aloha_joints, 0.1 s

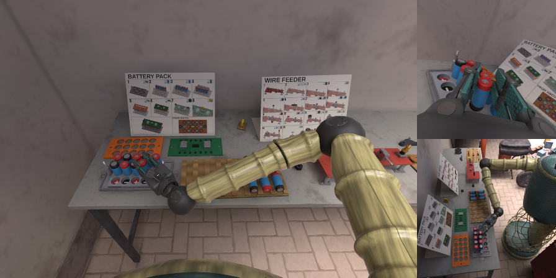R joints 86 6 63 119 -27 61 106, 540 358 103, 54 84 -6, 84 -53 12, 31. Torso joints 633. Base. Camera 131 18 666, 71 16 -69, 21 -98 0
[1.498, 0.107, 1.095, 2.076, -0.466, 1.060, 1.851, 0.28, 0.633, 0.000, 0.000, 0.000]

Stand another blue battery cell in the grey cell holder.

[1.494, 0.104, 1.094, 2.075, -0.467, 1.064, 1.850, 0.18, 0.633, 0.000, 0.000, 0.000]
